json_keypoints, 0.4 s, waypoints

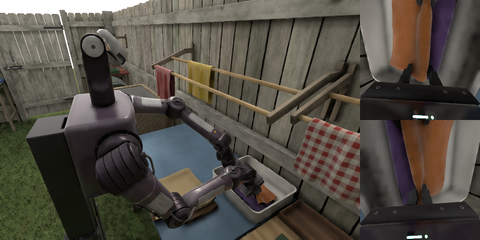R 668 -114 60, 47 5 -88, 88 9 47, 10. L 651 25 59, 46 5 -89, -88 -10 -46, 38. Base. Camera 72 -609 811, 33 83 -44, 93 -37 -1
{"right": {"points": [611.7, -120.0, 166.1, 654.2, -114.9, 53.0, 680.9, -112.2, 67.2]}, "left": {"points": [596.0, 18.9, 165.7, 625.7, 21.7, 45.9, 677.0, 27.3, 72.9]}, "base": [0.0, 0.0, 0.000]}

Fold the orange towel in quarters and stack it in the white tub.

{"right": {"points": [593.5, -121.4, 173.0, 618.9, -118.3, 52.0, 672.8, -112.6, 78.5]}, "left": {"points": [577.1, 16.1, 173.1, 603.3, 18.7, 52.3, 656.6, 24.6, 78.7]}, "base": [0.0, 0.1, 0.000]}
